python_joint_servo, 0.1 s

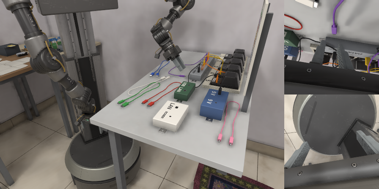R joints 21 -3 -123 38 -27 -16 8, 130 -71 506, -20 6 -98, -76 -64 11, 110. L joints 26 64 -106 124 65 -65 62, 344 428 853, 58 27 -77, -42 91 0, 28. Torso joints 857. Base. Camera 1084 -253 1239, -76 43 -48, 51 86 -4
right.servo_j([0.371, -0.056, -2.153, 0.663, -0.475, -0.278, 0.144])
right.gripper.move(0.110)
left.servo_j([0.461, 1.119, -1.857, 2.157, 1.128, -1.141, 1.081])
left.gripper.move(0.028)
torso.move(0.857)
base.move(0.000, 0.000, 0.000)

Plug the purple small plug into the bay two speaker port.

right.servo_j([0.371, -0.057, -2.153, 0.661, -0.476, -0.277, 0.143])
left.servo_j([0.478, 1.100, -1.899, 2.125, 1.131, -1.129, 1.111])
